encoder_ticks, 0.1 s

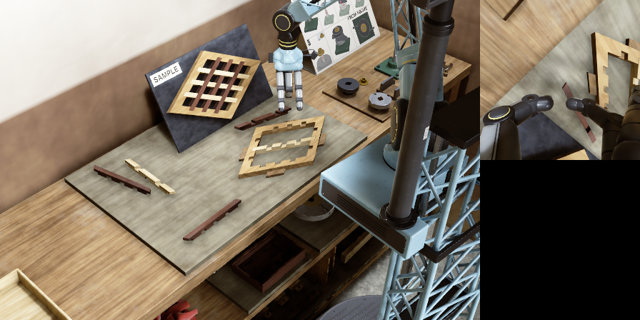R joints 44 54 44 100 -45 51 -121, 703 -151 90, -8 3 -100, -79 61 8, 20, tips 0 -23 158, 30 125 157, 0 20 160, -30 125 157. Torso joints 600. Camera -730 1254 1450, 59 -49 -64, -64 -77 0
2549,2664,2544,3185,1532,2627,668,20,0,-23,158,30,125,157,0,20,160,-30,125,157,600

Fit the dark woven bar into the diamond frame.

2545,2692,2585,3177,1514,2681,523,20,0,-23,158,30,125,157,0,20,160,-30,125,157,600
